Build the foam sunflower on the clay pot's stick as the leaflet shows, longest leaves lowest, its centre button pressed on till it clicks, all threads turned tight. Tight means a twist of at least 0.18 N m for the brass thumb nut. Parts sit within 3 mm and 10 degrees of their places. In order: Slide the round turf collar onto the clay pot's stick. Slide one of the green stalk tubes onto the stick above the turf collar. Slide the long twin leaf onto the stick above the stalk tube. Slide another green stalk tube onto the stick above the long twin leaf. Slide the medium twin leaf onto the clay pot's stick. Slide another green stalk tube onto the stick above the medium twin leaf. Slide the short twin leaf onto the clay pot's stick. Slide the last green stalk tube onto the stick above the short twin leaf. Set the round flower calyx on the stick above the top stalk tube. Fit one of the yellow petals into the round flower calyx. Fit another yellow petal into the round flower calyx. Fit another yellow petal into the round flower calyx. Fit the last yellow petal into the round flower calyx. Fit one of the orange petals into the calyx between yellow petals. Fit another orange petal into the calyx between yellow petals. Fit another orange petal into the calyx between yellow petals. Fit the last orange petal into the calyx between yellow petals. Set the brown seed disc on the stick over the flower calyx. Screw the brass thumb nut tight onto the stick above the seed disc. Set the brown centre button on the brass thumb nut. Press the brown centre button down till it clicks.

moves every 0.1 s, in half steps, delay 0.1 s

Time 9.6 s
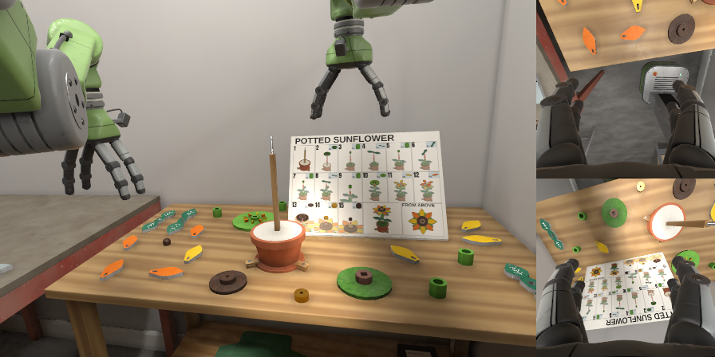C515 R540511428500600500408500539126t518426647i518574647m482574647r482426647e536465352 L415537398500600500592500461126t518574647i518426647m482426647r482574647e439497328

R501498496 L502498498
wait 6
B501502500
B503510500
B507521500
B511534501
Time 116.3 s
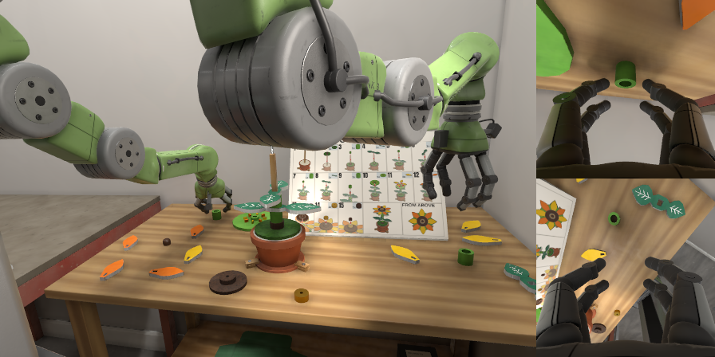C515 R585554401500600501530501404054t518465647i518535647m482535647r482466646e530504348 L446589508497577564400500496045t519531647i518469647m482469647r482531647e421521398

hold
hold
hold
Lt500496500i500503500m500503500r500497500
Lt500490500i500509500m500509500r500491500
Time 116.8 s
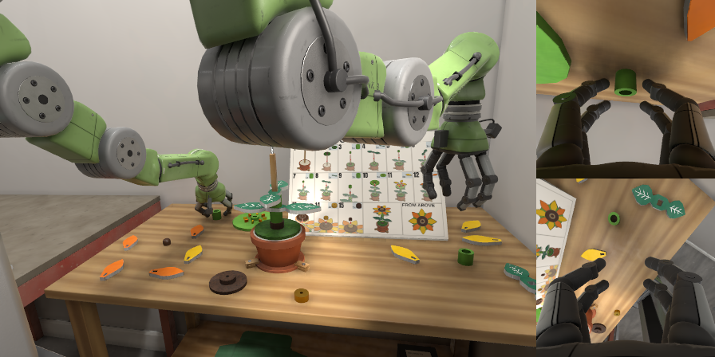C515 R585554401500600501530501404054t518465647i518535647m482535647r482466646e530504348 L446591508498577564400500496045t519531647i518469647m482469647r482530647e421521398

Lt500496499i500503499m500503499r500497499
Lt500494498i500508498m500508498r500492498
Lt500497500i500503500m500502500r500497500
Lt500496501i500504501m500504501r500496501
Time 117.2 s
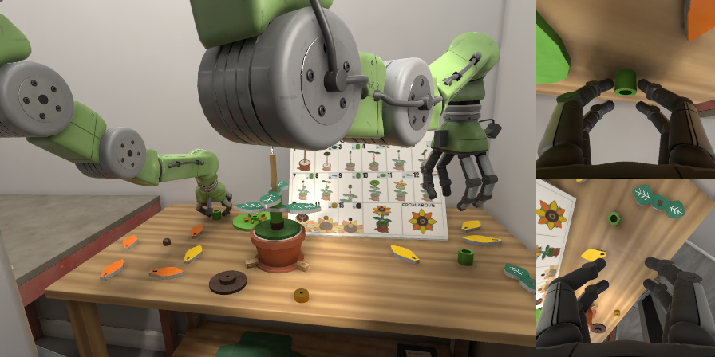C515 R585554401500600500530501404054t518465647i518535647m482535647r482466646e530504348 L446591508498577564400500496030t519523646i518477646m482477646r482523646e421521398

Lt500497501i500503501m500503501r500497501
Li500504500m500504500r500496500
Lt500496498i500506498m500504498r500495498
Lt500492497i500511496m500509497r500491497
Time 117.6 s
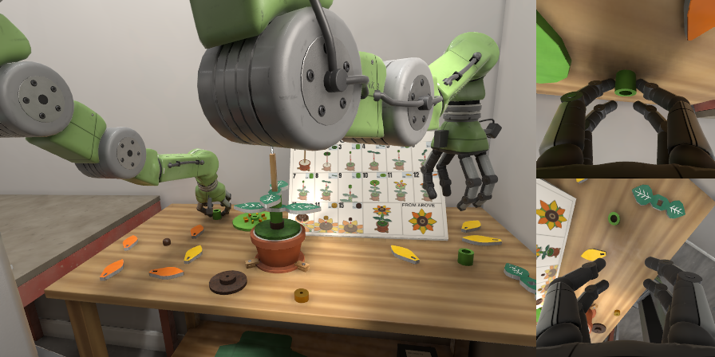C515 R585554401500600501530501404054t518465647i518535647m482535647r482466646e530504348 L446591508498577564400500496026t519520647i518478647m482480646r482519647e421521398

Lt500489496i500515494m500512495r500488495
Li500514495
Lt500488496i500515495m500507498r500493497
Lr500497499
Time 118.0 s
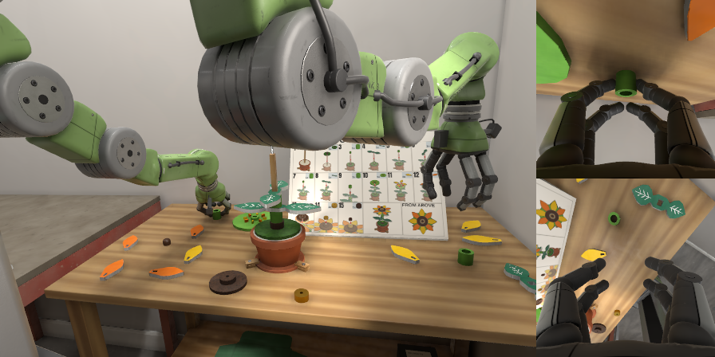C515 R585554401500600500530501404054t518465647i518535647m482535647r482466646e530504348 L446591508498577564400500496023t519519646i518480646m482492642r482508642e421521398

Lt500489497i500514496m500500501r500499501
Lt500492498i500511498m500497502r500503502
Lt500494498i500508498m500495502r500505502
L499496498t500495498i500507498m500493502r500506502
L498478496t500496499i500505498m500494502r500506502
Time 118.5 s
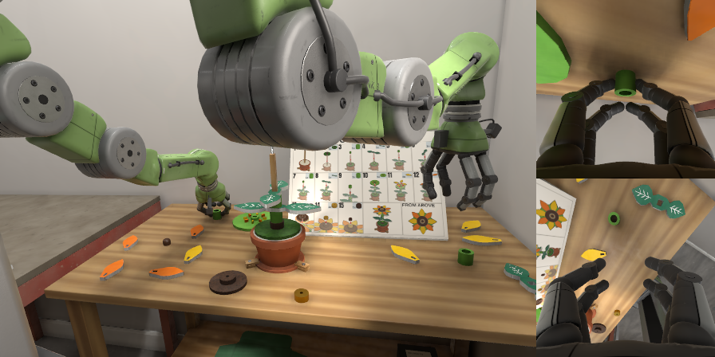C515 R585554401500600501530501404054t518465647i518535647m482535647r482466646e530504348 L446591508498577564400500496023t519519647i518479647m482490644r482509643e421521398

L500454496t500497499i500504499m500495502r500505502
R496498497 L508430485m500496501r500504501
L519416469t500497499i500503499m500497501r500503501
L531412450t500498499
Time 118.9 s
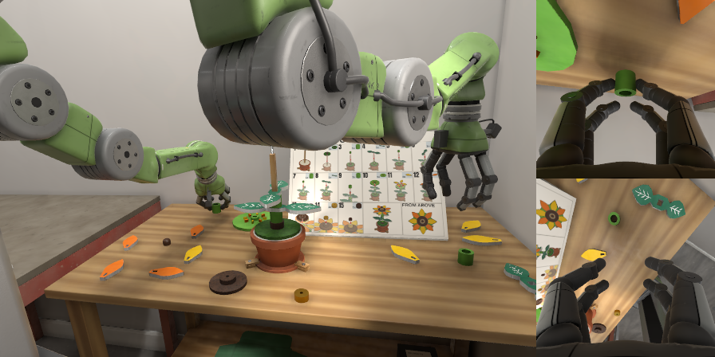C515 R585554401500600500530500404054t518465647i518535647m482535647r482466646e530504348 L447583507498577564400500496024t519519647i518479647m482484646r482515645e421521395

L541414436t500496499i500506499m500501500r500499500
L544418430t500495498i500508498m500503499r500497499
L543422433t500493498i500511497m500506498r500494498
L543422433i500509497m500504498r500496498
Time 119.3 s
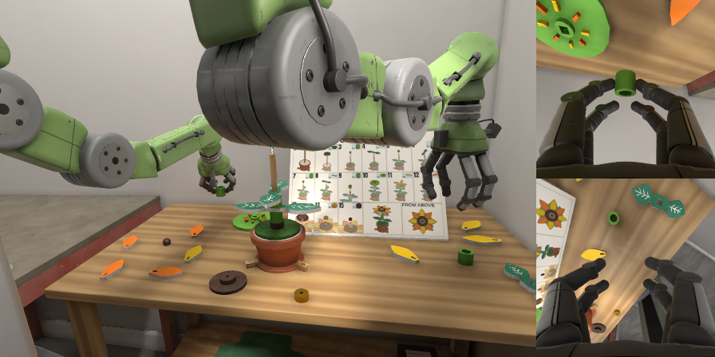C515 R585554401500600500530501404054t518465647i518535647m482535647r482466646e530504348 L454565495498576564400500497024t519519647i518479647m482483646r482516646e421522386

L547420431t500494498m500501499r500499499
L547418427t500495498i500506498m500498500r500502500
L549420426t500496499i500505499m500496502r500503502
L550422423m500497501
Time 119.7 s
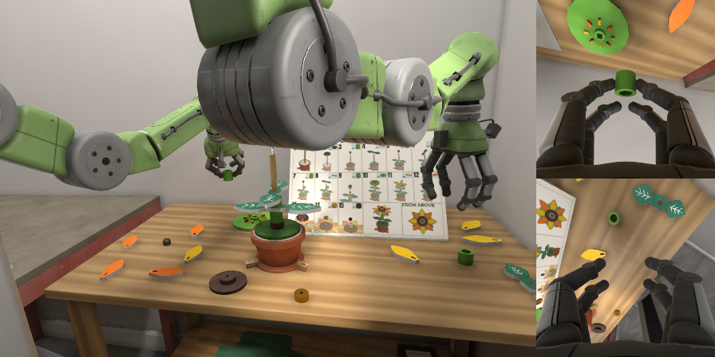C515 R585554401500600500530500404054t518465647i518535647m482535647r482466646e530504348 L464549481498576565400500497024t519519647i518479647m482486644r482513644e422520379

L552424422t500494498i500509498m500502500r500498500
L553426420
L552428418t500495498i500507498m500501500r500500499
L553432415t500496498i500505498m500498500r500502500
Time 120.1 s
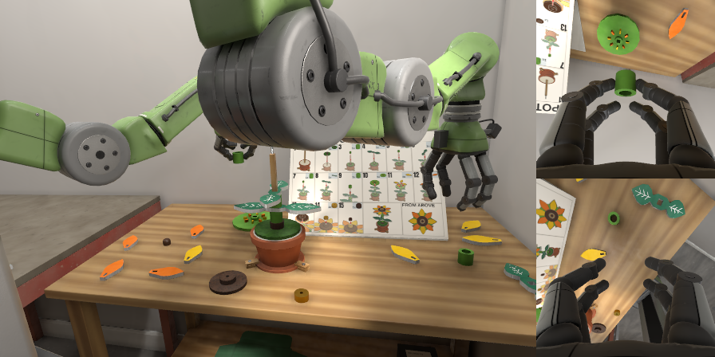C515 R585554401500600500530501404054t518465647i518535647m482535647r482466646e530504348 L475533465498576565400500497024t519519647i518479647m482486645r482513645e426516374

L555434414t500497499i500504499m500496501r500504501
L555436414
L555438416t500494498i500509497m500503499r500497499e544472490
Re501504502 L553440420t500490497i500514495m500509497r500491497e543468488
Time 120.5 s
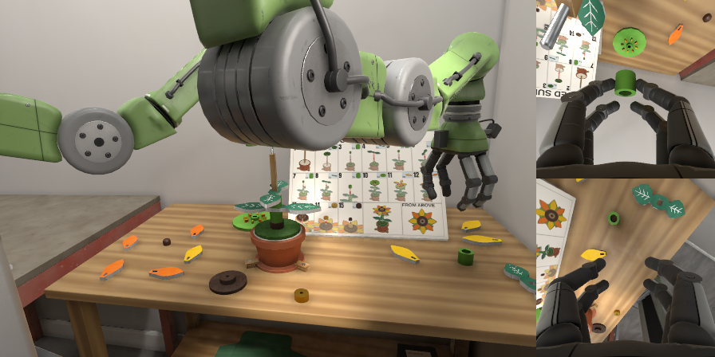C515 R585554401500600500530501404054t518465647i518535647m482535647r482466646e530504348 L486520448498576565400500497025t519519647i518479647m482483646r482516645e431510370

L549450426498500501500i500515495
L534476446i500514496
L517504470t500492497i500511497m500499500r500501500
L503510488t500494498i500508498m500496502r500504502
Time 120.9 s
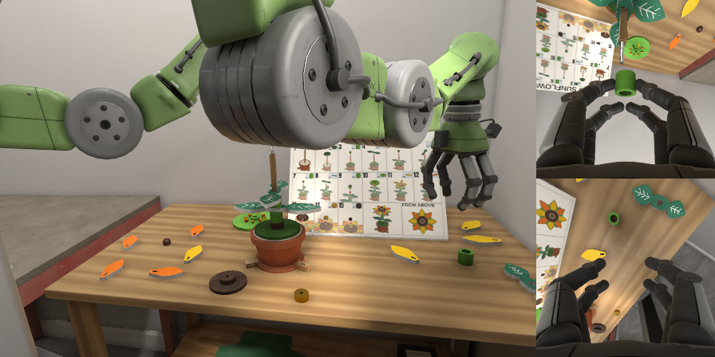C515 R585554401500600501530501404054t518465647i518535647m482535647r482466646e530505348 L496511433498576564400500497023t519519647i518480646m482491643r482508643e438505367

Lt500495498i500506498m500494502r500506502
Lt500496499i500505499m500494502r500506502
Lt500497499i500505499m500495501r500505501
L499502498i500504499m500496501r500504501
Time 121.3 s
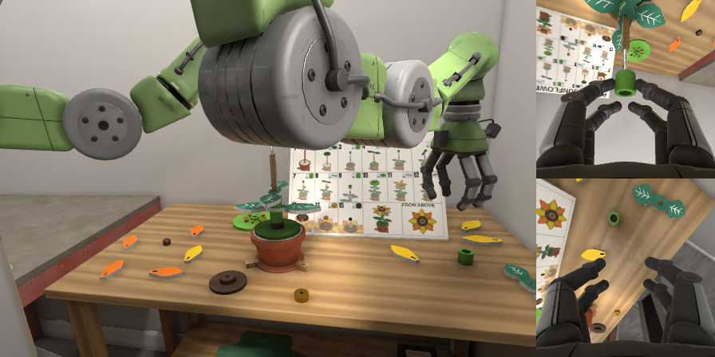C515 R585554401500600500530501404054t518465647i518535647m482535647r482466646e530505348 L497512432497577564400500496024t519519647i518479647m482486645r482513645e438505367

L500520496i500506498m500499500r500501500
L500538496t500494498i500509497m500503499r500497499
R497498499 L498550496t500492497i500512496m500507498r500493498
L496554497t500490497i500513496m500508498r500492498
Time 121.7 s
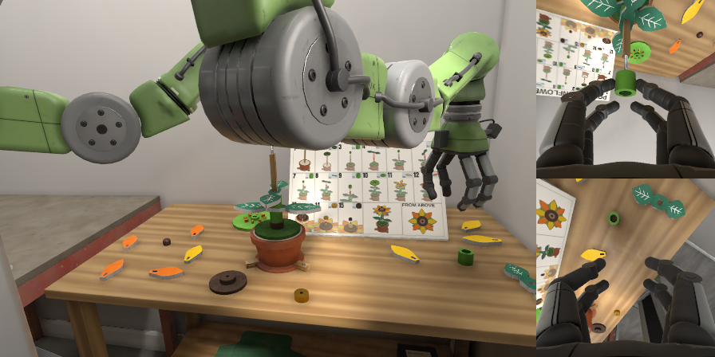C515 R585554401500600501530501404054t518465647i518535647m482535647r482466646e530505348 L497516432497577564400500496024t519519647i518479647m482484645r482515645e437507366

L496546497t500491497m500505498r500495498
L497540499t500493498i500511497m500501500r500499500
L497552499t500494498i500508498m500496501r500504501
L497570499t500496499i500506498m500494502r500506502
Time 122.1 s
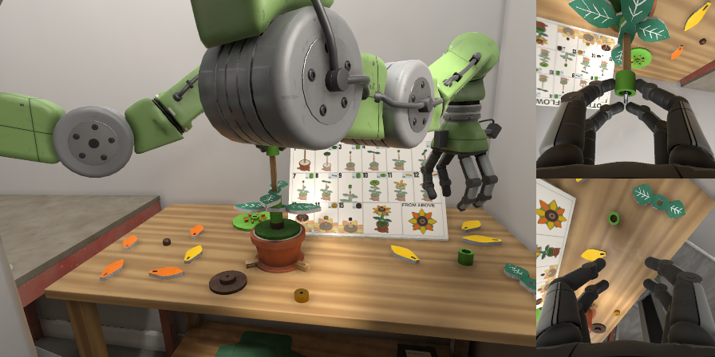C515 R585554401500600501530501404054t518465647i518535647m482535647r482466646e530505348 L497526432497577564400500496023t519519647i518480646m482491643r482508643e434511365

L497580499i500505499m500494502r500506502
L497578499t500497499m500495502r500505502
L495560498i500504499
L496538497i500504499m500497501r500503501
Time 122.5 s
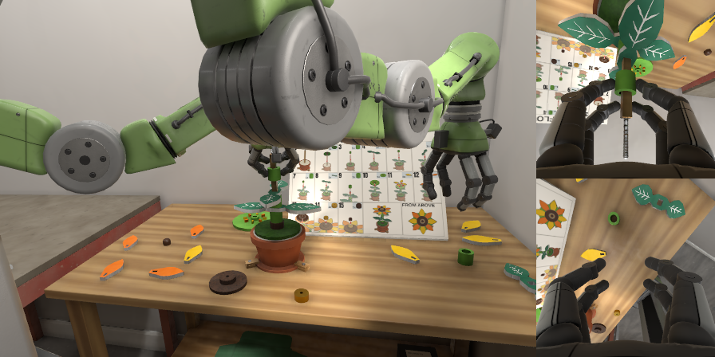C515 R585554401500600501530501404054t518465647i518535647m482535647r482466646e530505348 L497541432497577564400499496024t519519647i518479647m482484645r482515645e431516363

L497516499t500497499
Lm500499500r500501500
L497500499t500496499i500506498m500502499r500498499
Lt500495499i500508498m500504499r500496499
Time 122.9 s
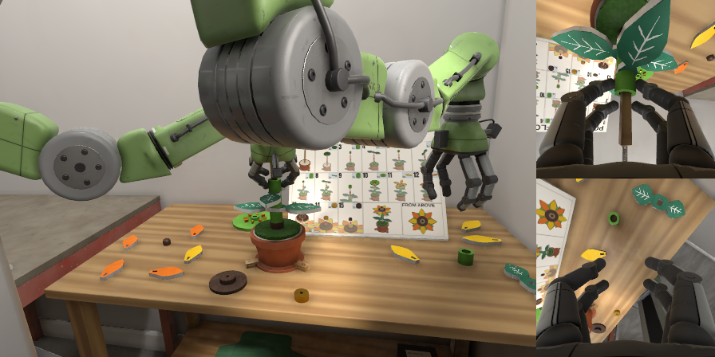C515 R585554401500600501530501404054t518465647i518535647m482535647r482466646e530505348 L497546432497577564400500496024t519519647i518479647m482482646r482517646e430518363

Lt500494498i500509497m500504498
Lm500503499r500497499
R501502497500506500500t500501500i500498500m500498500r500501500 Lt500497499i500504499m500501500r500499500
R507508492500516500500t500505499i500493499m500493499r500507499 Lt500501500i500500501m500498501r500502500
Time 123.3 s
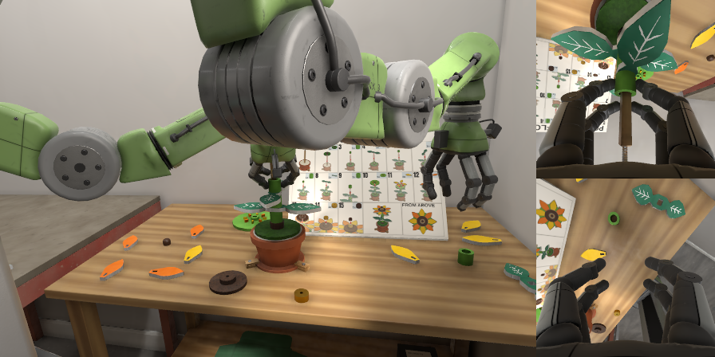C515 R585554401500600501529501404054t518465647i518535647m482535647r482466646e530505348 L497546432497577564400500497023t519519647i518479646m482486645r482513645e429518363

R516514483500532500500t500502500i500498500m500498500r500502501 Li500499500m500497501r500503501
R525522477500546500500t500503500i500496500m500496500r500504500 Lt500502500i500498500m500496501r500504501
R529528473500556500500t500500501i500501500m500501500r500499500 Lt500502500i500498499m500496500r500504500
R533530471500560500500i500501500r500499500 Lt500503500i500497500m500496500r500504500
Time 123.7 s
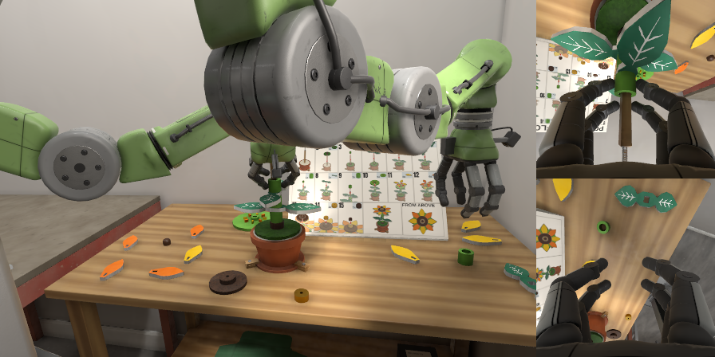C515 R589558398499600500504500400046t518468647i518531646m482531646r482469646e532507347 L497547432497577564400500497027t519521647i518477647m482483646r482516646e429518363

R534532469500562500500t500499500 L498490492t500508500i500492500m500490501r500510501
R535532470499562498500 L497474479t500509500i500492500m500489501r500512501
R532534469499564498500 L498456463t500506500i500495500
R532530469499564498500 L498440450m500495500
